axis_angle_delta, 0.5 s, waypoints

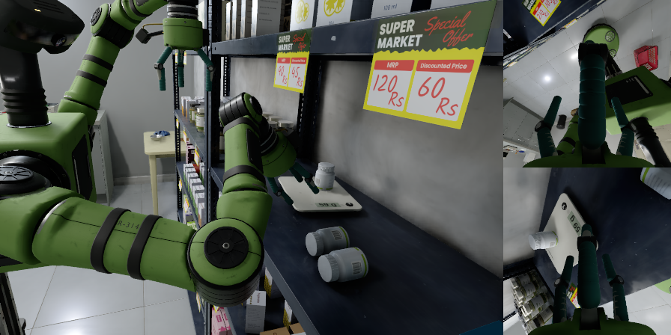R 570 -112 76, 66 8 -74, -30 -88 -36, 59. L 343 67 269, 0 0 -100, 0 -100 0, 102. Camera 249 -666 341, 32 89 -33, 94 -33 5

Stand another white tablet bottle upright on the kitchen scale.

right position: -5.9 -8.5 0.2; rotation: -0.76 -0.12 0.64 44.6
left position: 0.0 0.0 0.0
